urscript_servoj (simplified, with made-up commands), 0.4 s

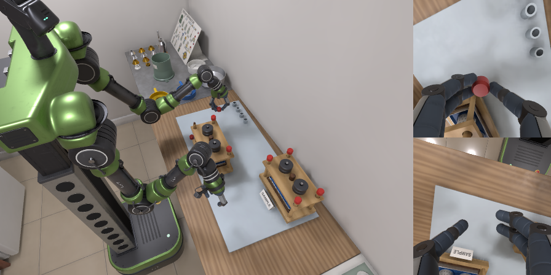R joints 12 1 137 -36 -111 -142, 399 -349 190, 0 0 -100, -32 95 0, 42, tips 0 -30 146, 12 29 146, -12 29 146. L joints -3 26 96 17 -85 156, 652 157 159, 0 1 -100, 86 -51 0, 18, tips 0 18 145, 12 -16 147, -12 -18 147. Torso joints 616. Base. Camera 230 -763 1085, 22 61 -76, 92 -38 -4
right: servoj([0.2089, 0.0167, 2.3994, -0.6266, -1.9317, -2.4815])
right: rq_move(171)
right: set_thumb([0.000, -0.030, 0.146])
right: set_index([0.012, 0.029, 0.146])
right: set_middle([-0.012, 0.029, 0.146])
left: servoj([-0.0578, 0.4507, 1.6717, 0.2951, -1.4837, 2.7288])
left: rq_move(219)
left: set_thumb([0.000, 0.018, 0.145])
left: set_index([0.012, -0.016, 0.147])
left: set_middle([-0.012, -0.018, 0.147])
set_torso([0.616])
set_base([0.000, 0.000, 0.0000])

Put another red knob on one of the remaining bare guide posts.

right: rq_move(170)
left: servoj([-0.1611, 0.3489, 2.0454, 0.2955, -1.7600, 2.8099])
left: rq_move(249)
left: set_thumb([0.000, 0.009, 0.142])
left: set_index([0.012, -0.008, 0.145])
left: set_middle([-0.012, -0.009, 0.144])
set_base([0.000, 0.000, -0.0003])
